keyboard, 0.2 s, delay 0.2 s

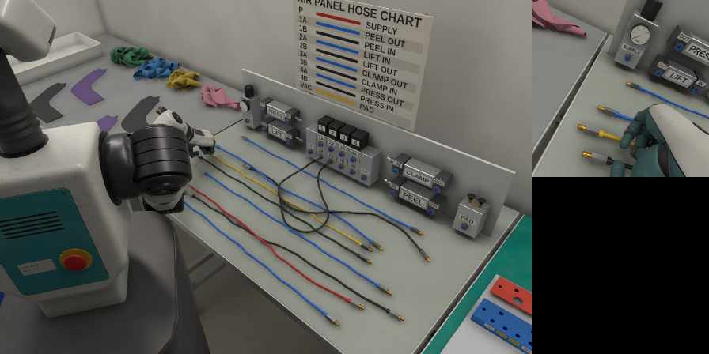R -283 829 1172, -12 98 17, 83 0 56, 7, tips 17 31 107, 18 63 108, 6 44 74, -10 40 66, -21 39 59. Base. Camera 854, -5 63 78, 100 7 0

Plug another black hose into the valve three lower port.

> f11 w1 q1
